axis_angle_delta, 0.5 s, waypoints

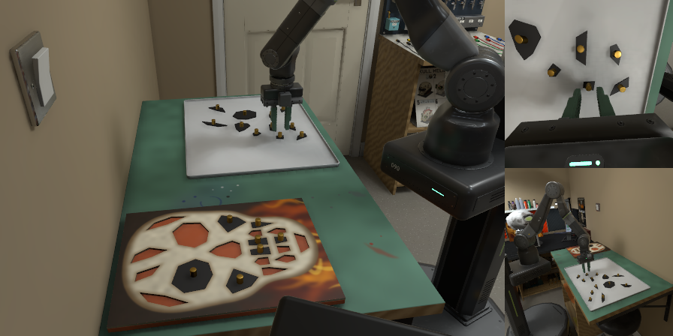R 296 -402 45, 0 0 -100, -95 31 0, 27. Base. Camera 911 547 571, -41 -75 -51, -88 48 0

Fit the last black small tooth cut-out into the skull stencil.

position: 0.0 0.0 -1.8
base: 0.0 0.0 0.0
